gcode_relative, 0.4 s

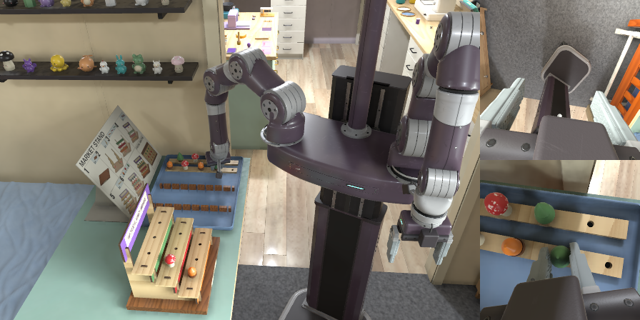R -114 -570 35, -39 -40 -83, -71 70 0, 28. L 267 251 313, 0 0 -100, 43 -90 0, 94. Base. Camera 999 246 1054, -69 -43 -59, -51 86 -4

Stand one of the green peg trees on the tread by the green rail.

T1 G91 G1 X47.1 Y20.1 Z39.7 A-0.2 B0.1 C7.8 S0.8
T2 G91 G1 X-0.4 Y0.0 Z0.1
